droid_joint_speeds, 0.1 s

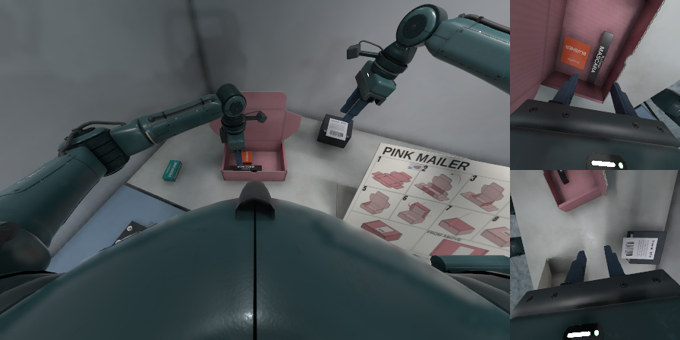R joints 90 53 -86 86 102 -85 -48, 517 -269 248, 2 25 -97, 99 -16 -2, 34. L joints 65 20 -75 87 65 -93 -19, 478 58 108, 1 -1 -100, -99 -14 -1, 60. Torso joints 452. Base. Head 0 56. Camera 100 0 568, 56 0 -83, 0 -100 0

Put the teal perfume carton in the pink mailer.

[0.00, 0.01, 0.00, -0.01, 0.00, 0.00, -0.01, 0.69, -0.22, 0.69, 0.27, 0.54, -0.13, 0.05, 0.93, 0.34, 0.000, 0.000, 0.000, 0.00, 0.00, 0.00]
